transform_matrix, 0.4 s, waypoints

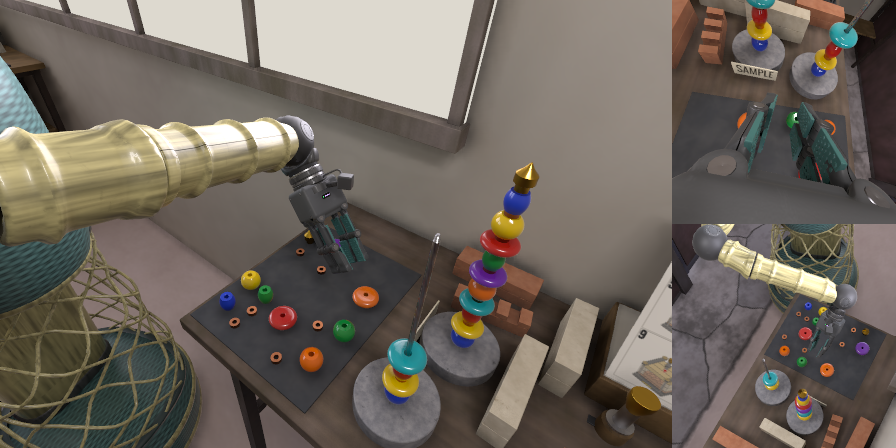R 765 142 148, 59 -30 -75, -45 -90 1, 30. Camera 895 -329 605, -24 75 -61, 94 33 3
matrix: 0.673 -0.445 0.590 0.765 -0.330 -0.895 -0.299 0.142 0.662 0.007 -0.749 0.148; gripper: 0.030

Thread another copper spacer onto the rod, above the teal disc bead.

matrix: 0.674 -0.445 0.590 0.680 -0.330 -0.895 -0.299 0.231 0.661 0.006 -0.750 0.073
